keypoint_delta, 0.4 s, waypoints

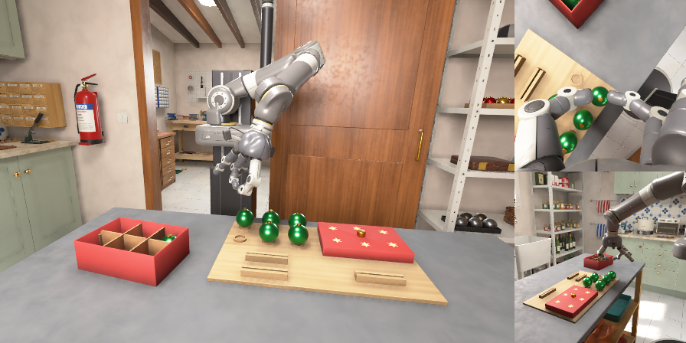R -50 239 730, -34 93 -11, -43 -4 90, 21, tips 0 -23 158, 30 125 157, 0 21 160, -30 124 157. Camera 370, 1 24 97, 100 -3 0

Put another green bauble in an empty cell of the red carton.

R504530513531510516531511506t500500500i500500500m500500500r500500500
